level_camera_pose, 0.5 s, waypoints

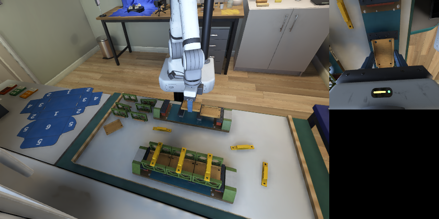R 76 502 509, 0 100 0, 30 0 95, 56. Camera 599, -7 72 70, 100 10 0
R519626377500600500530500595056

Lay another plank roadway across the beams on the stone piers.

R519630377500600500530500595048
